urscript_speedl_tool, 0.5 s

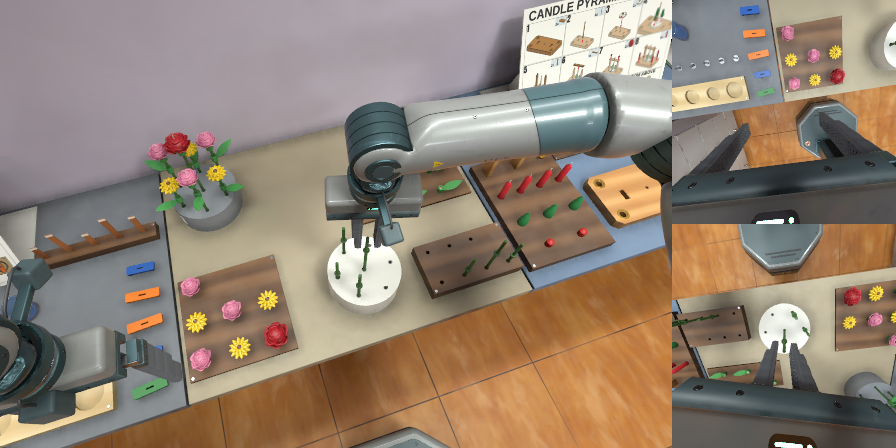R 39 600 301, 0 100 4, -100 0 -3, 22. L -295 548 61, 0 100 0, 96 0 29, 128. Base. Camera 793, -2 88 48, 100 2 0

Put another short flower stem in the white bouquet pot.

speedl(in_tool([0.008, -0.155, 0.003, 0.00, 0.02, -0.04]), a=5) # right
rq_move(212) # right
speedl(in_tool([0.000, 0.000, 0.000, 0.00, 0.00, 0.00]), a=5) # left
rq_move(0) # left
set_base([0.000, 0.000, 0.000])
